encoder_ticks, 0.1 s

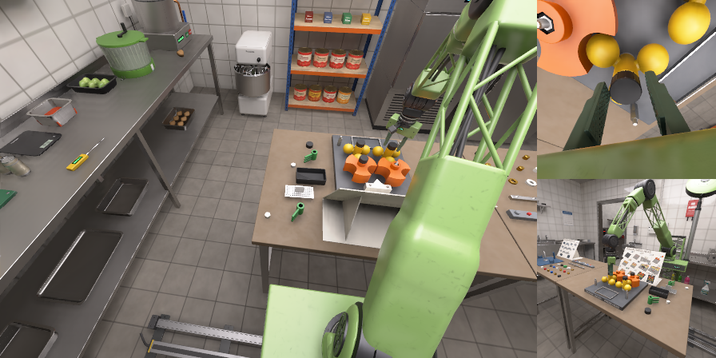R joints 17 43 103 0 34 -162, 820 -238 113, 0 0 -100, 57 82 0, 47. Torso joints 715. Base. Camera 16 205 772, 64 9 -77, 13 -99 0
2246,2534,3226,2048,2432,202,47,715,0,0,2048

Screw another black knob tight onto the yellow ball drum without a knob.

2246,2534,3226,2048,2432,202,7,715,0,0,2048
